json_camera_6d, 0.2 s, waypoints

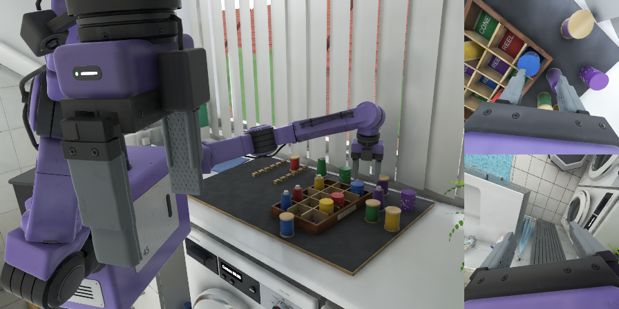R -57 40 285, 7 94 33, 32 -34 89, 94. L 439 70 1231, 11 90 42, 92 7 -38, 56. Base. Camera 622, -7 -94 -33
{"right": {"position": [-0.057, 0.040, 0.285], "rotation": [-0.946, -0.040, 0.322, 0.316, -0.337, 0.887], "gripper": 0.094}, "left": {"position": [0.439, 0.070, 1.231], "rotation": [0.370, -0.429, 0.824, 0.923, 0.066, -0.379], "gripper": 0.056}, "base": [0.000, 0.000, 0.000]}

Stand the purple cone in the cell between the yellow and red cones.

{"right": {"position": [-0.056, 0.040, 0.285], "rotation": [-0.946, -0.041, 0.321, 0.316, -0.338, 0.887], "gripper": 0.094}, "left": {"position": [0.464, 0.074, 1.202], "rotation": [0.406, -0.536, 0.740, 0.898, 0.085, -0.431], "gripper": 0.056}, "base": [0.000, 0.000, 0.000]}
